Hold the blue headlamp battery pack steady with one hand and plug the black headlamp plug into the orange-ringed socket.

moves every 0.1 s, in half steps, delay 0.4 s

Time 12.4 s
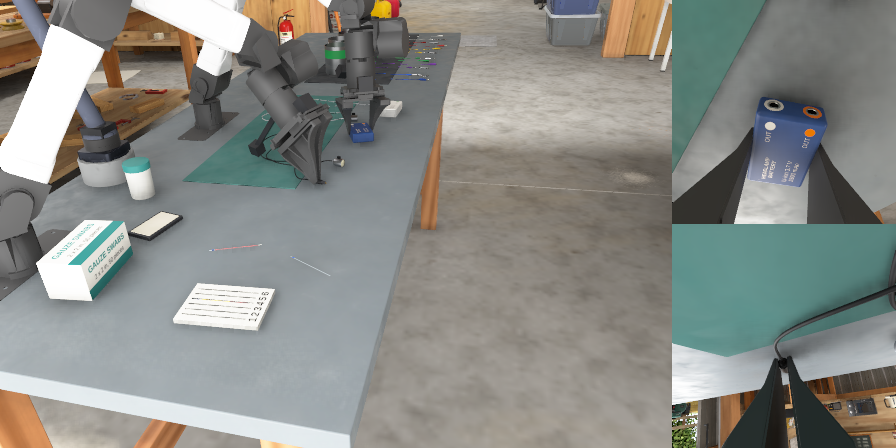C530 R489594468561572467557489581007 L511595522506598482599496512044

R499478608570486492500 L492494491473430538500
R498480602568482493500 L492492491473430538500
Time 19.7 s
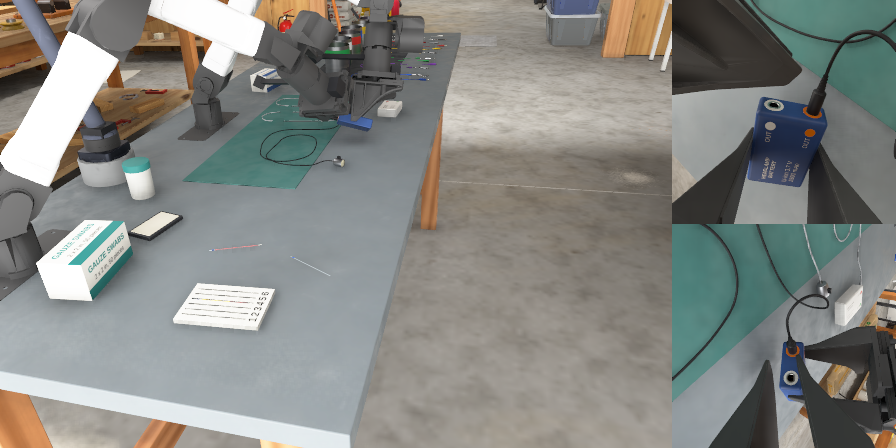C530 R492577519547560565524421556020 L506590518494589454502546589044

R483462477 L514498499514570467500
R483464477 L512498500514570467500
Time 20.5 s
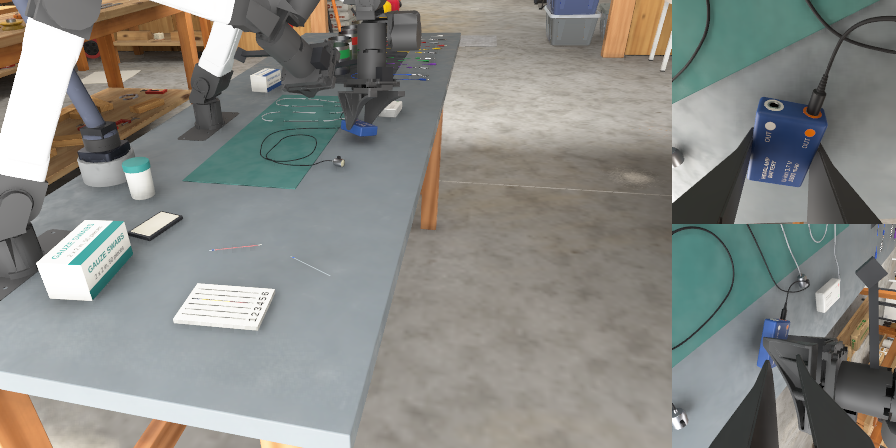C530 R486562510547560565524421556020 L510593519502597476587510548044

L503520495505516495500
R499496496 L503512495
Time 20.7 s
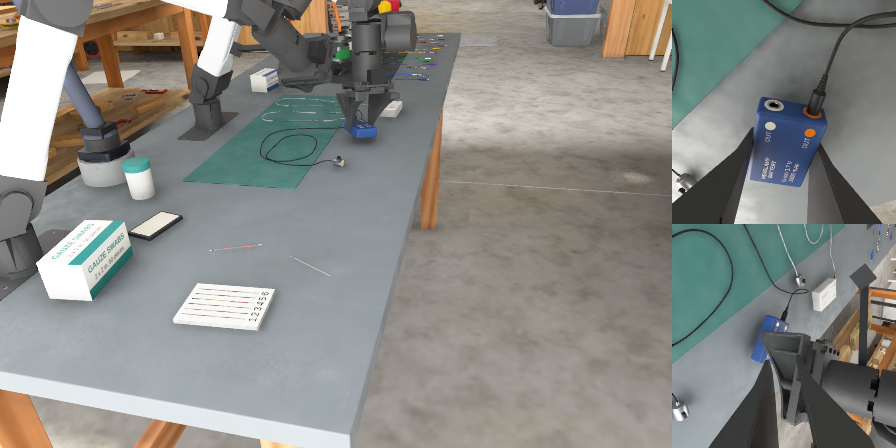C530 R485560509547560565524420556020 L511593519505598480596500527044

hold
L502508498
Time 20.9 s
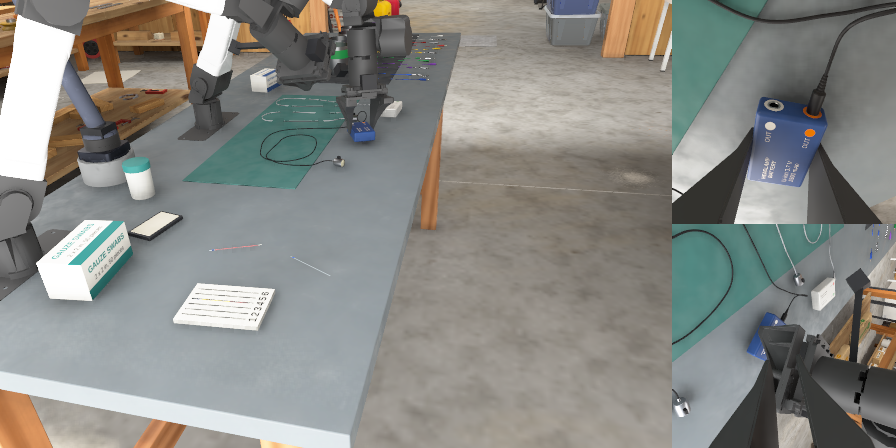C530 R484559509547560565524420556020 L511595519507598483599495512044

hold
L501508496500502498522
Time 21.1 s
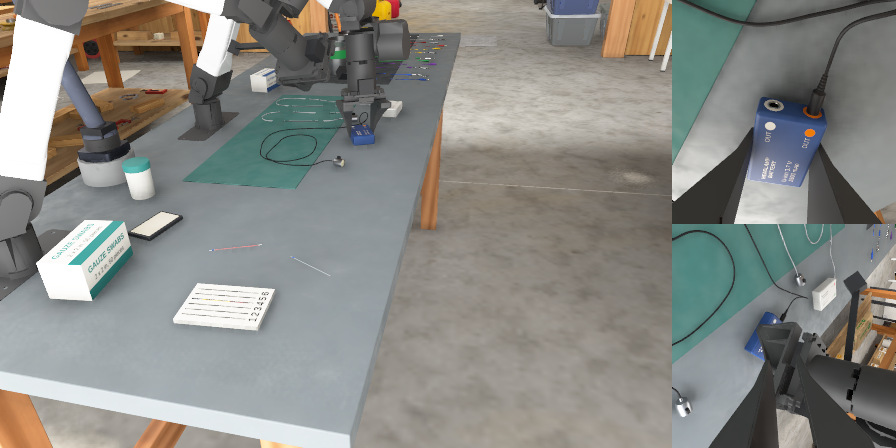C530 R484560509547560565525421556020 L511596519508598484599494509044

L501506496
L500498498
L500478498500500500500
L498452500500496500500
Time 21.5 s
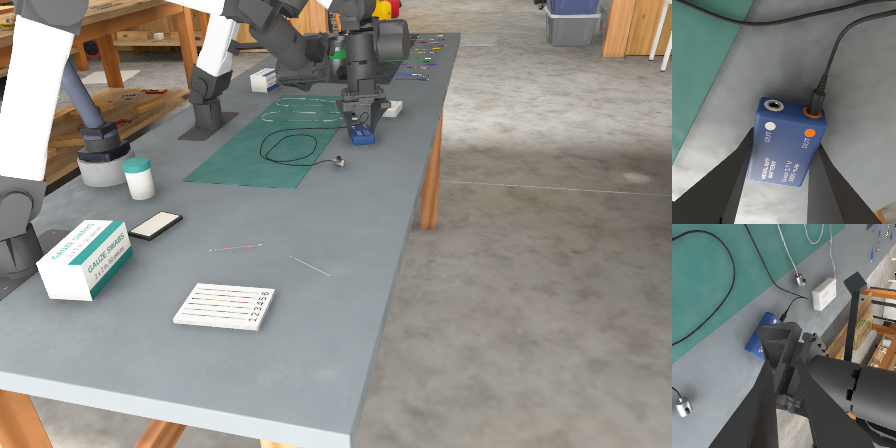C530 R484560509547560565525421556020 L511596519508598484599494509044

L501420506496484491500
L504404511491472483500
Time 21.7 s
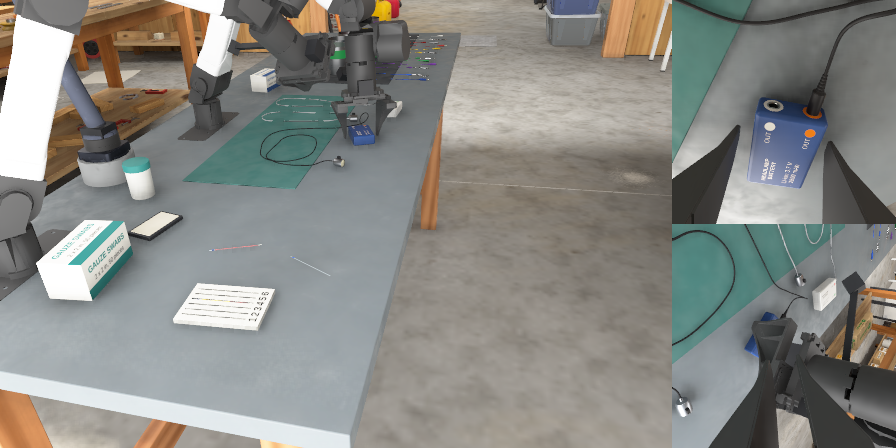C530 R484560509547560565525421556020 L511596518508598484599493508066

L505410513488464480500
L506430511488464480500
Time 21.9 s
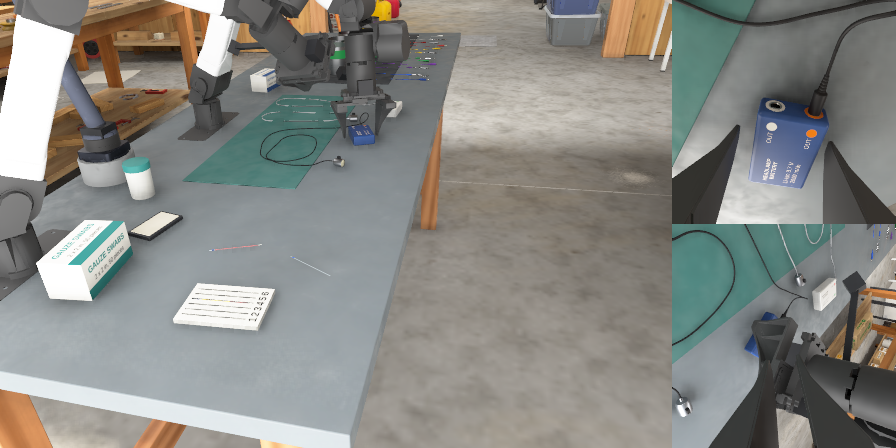C530 R484560509547560565525421556020 L511596518507598484599494509066

L504454507491472485500
L501472506494482491500
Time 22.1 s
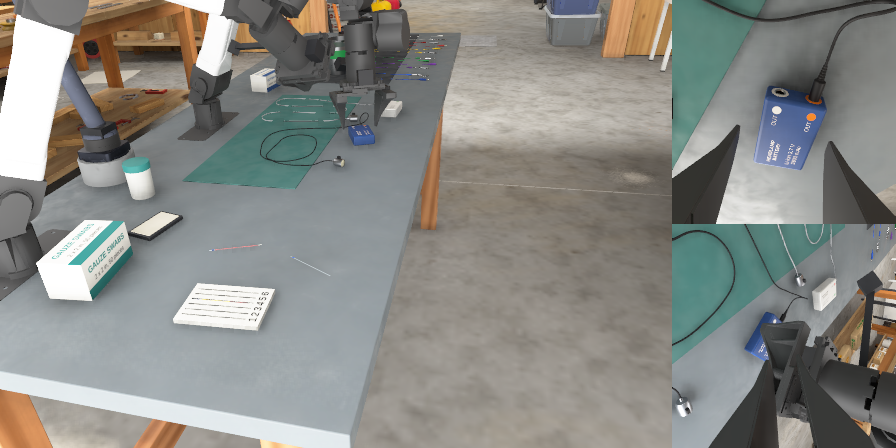C530 R484560509547560565525421556020 L511589519509598484599493513066

L501486506
L501492504
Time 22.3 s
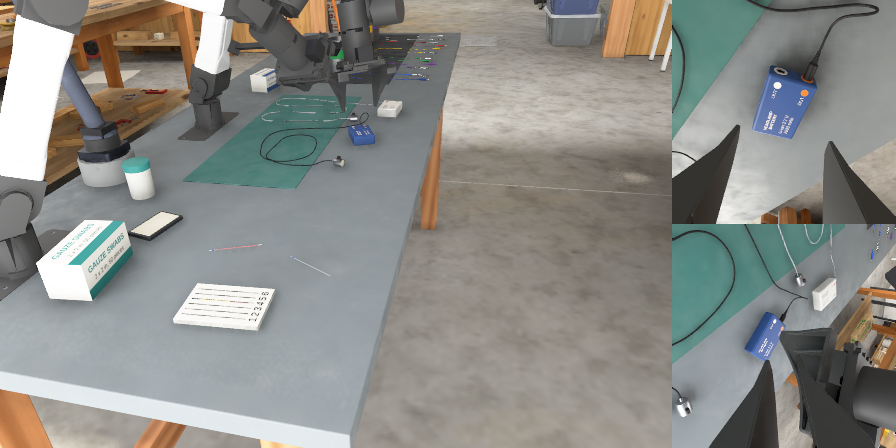C530 R484560509547560565525421556020 L511579520518596481596487525066

L500496502
hold
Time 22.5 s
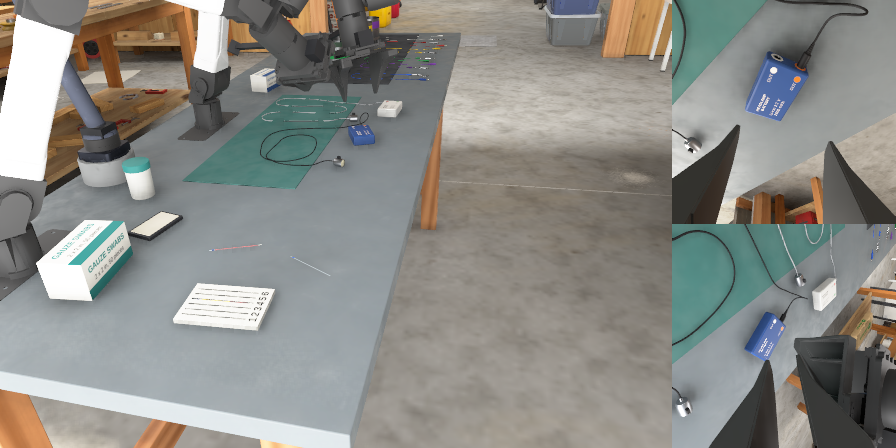C530 R484560509546560565525421556020 L512574521526595480592482535066

hold
hold
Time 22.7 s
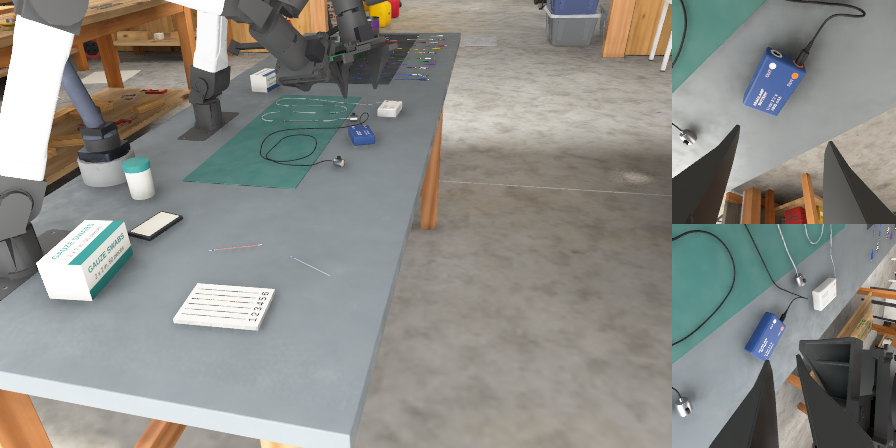C530 R484560509547560565525421556020 L512573521528594480590481539066

hold
hold
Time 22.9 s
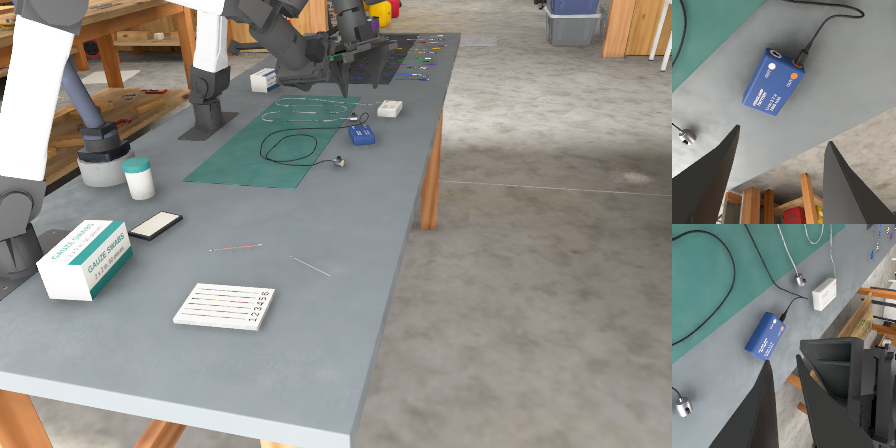C530 R484560509547560565525421556020 L512573521528594480590482539066

hold
hold
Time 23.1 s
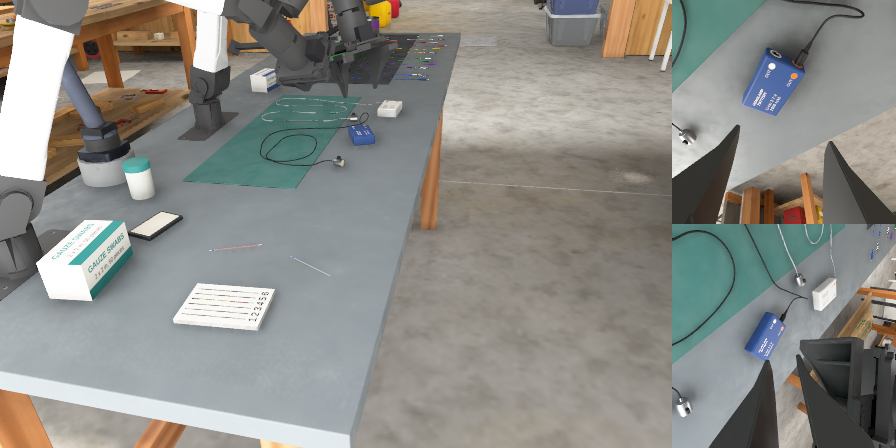C530 R484560509547560565525421556020 L512573521528594480590482539066

hold
hold
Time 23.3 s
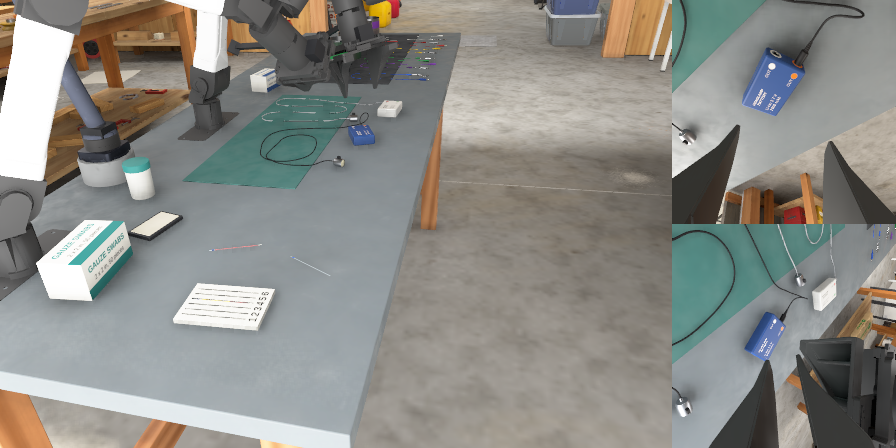C530 R484560509547560565525421556020 L512573521528594480590482539066

hold
hold
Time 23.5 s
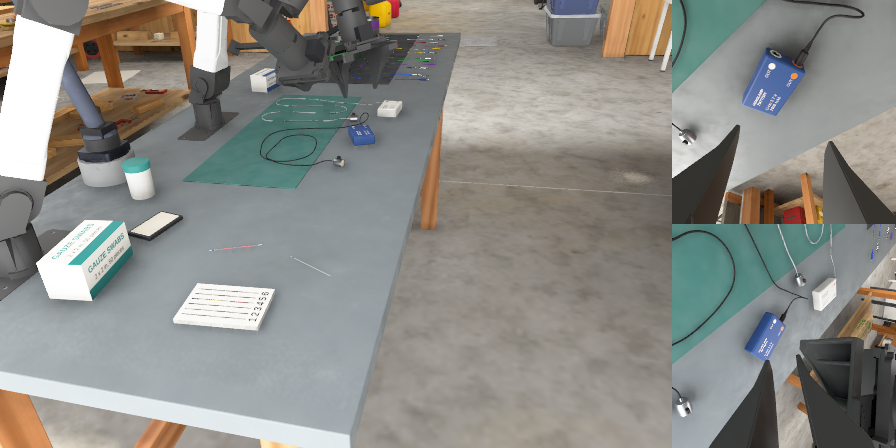C530 R484560509547560565525421556020 L512573521528594480590482539066

done
